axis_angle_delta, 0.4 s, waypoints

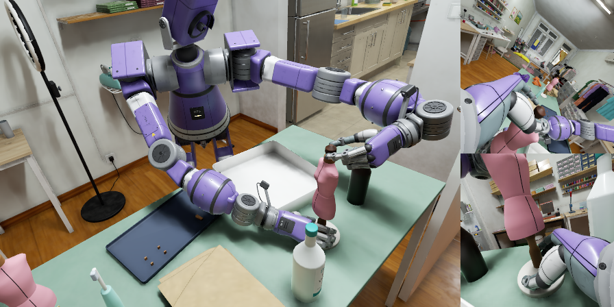R 544 299 26, -20 79 -58, 87 41 26, 59, tips 23 12 124, 21 86 125, 4 87 125, -10 90 121. L 552 302 292, -52 -79 -33, -83 55 0, 22, tips 15 -21 124, 15 -72 125, 6 -43 73, -10 -40 65. Base. Camera 1063 21 661, -83 7 -55, 15 99 -9

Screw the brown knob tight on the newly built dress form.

right position: -0.2 -0.1 -0.3; rotation: -0.64 0.59 0.50 1.0; gripper: 6.9; thumb: -0.8 -0.7 0.0; index: 0.0 0.4 0.0; middle: 0.0 0.3 0.0; ring: -0.2 0.1 0.1
left position: 0.3 0.4 0.5; rotation: 0.88 -0.39 -0.29 0.8; gripper: 3.5; thumb: 0.0 0.8 0.0; index: 0.0 -0.9 0.0; middle: 0.0 0.0 0.1; ring: 0.0 0.0 0.1
base: 0.0 0.0 0.0
